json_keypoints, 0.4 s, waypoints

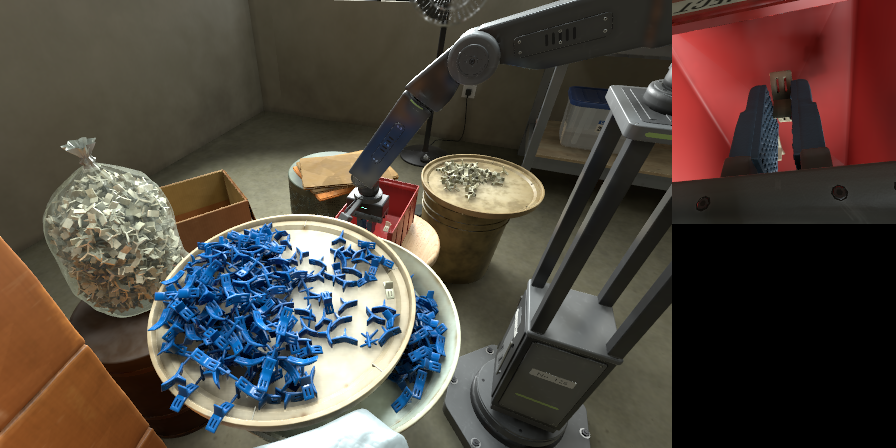R 492 -46 510, 0 0 -100, 100 -3 0, 13. Camera 257 641 1086, 34 -72 -61, -91 -42 -2
{"arm": {"points": [492.5, -46.2, 630.5, 475.8, -45.7, 510.5, 509.1, -46.7, 510.5]}}

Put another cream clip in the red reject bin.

{"arm": {"points": [492.6, -46.6, 602.5, 468.6, -45.8, 482.5, 516.9, -47.2, 482.5]}}
